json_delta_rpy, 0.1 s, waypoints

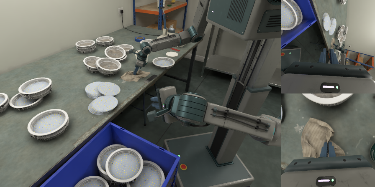R 439 -474 769, 36 -10 -93, -26 -97 0, 4. L 463 171 1003, 24 -83 -51, 10 -50 86, 12. Camera 607 657 1412, -15 -79 -59, -98 19 -1

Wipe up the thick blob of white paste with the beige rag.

{"right": {"position": {"x": -1.1, "y": -7.5, "z": 16.0}, "rotation": {"roll": -0.1, "pitch": -0.1, "yaw": 0.0}, "grip": 0.04}, "left": {"position": {"x": -0.1, "y": 0.7, "z": -0.1}, "rotation": {"roll": -0.5, "pitch": 0.2, "yaw": 0.4}}}
